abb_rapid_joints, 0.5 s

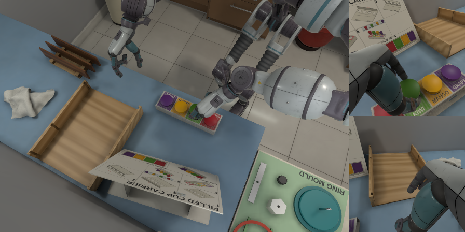R joints 59 49 -16 126 46 -86 63, 690 -253 950, 10 38 -92, 96 -27 0, 46, tips 21 12 153, 21 103 155, 9 54 93. L joints -42 129 57 135 37 -55 118, 609 68 886, 3 -37 -93, -100 -8 0, 31, tips 22 -22 153, 22 -92 154, 9 -55 79. Torso joints 378. Camera 957 284 1735, -28 -29 -92, -69 72 -1
T_ROB_R: MoveAbsJ [59.3,49.2,-16.1,126.0,46.3,-86.4,62.5], vmax, fine, tool0;
T_ROB_R: g_MoveTo 46.1;
T_ROB_R: Set_thumb [21.3,12.4,152.8];
T_ROB_R: Set_index [21.4,103.4,154.7];
T_ROB_R: Set_middle [8.5,54.3,92.6];
T_ROB_L: MoveAbsJ [-42.4,129.4,56.7,135.3,36.5,-55.2,118.2], vmax, fine, tool0;
T_ROB_L: g_MoveTo 31.0;
T_ROB_L: Set_thumb [21.8,-22.2,153.2];
T_ROB_L: Set_index [21.7,-92.1,154.3];
T_ROB_L: Set_middle [8.7,-55.0,79.5];
Set_torso [378.4];

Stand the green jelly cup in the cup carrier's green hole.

T_ROB_R: g_MoveTo 46.4;
T_ROB_R: Set_thumb [21.3,12.5,152.9];
T_ROB_R: Set_middle [8.5,54.2,92.1];
T_ROB_L: MoveAbsJ [-46.6,130.2,55.8,134.0,31.0,-55.3,120.8], vmax, fine, tool0;
T_ROB_L: g_MoveTo 15.9;
T_ROB_L: Set_thumb [22.6,-34.2,151.7];
T_ROB_L: Set_index [22.7,-80.7,152.5];
T_ROB_L: Set_middle [8.8,-54.6,79.6];
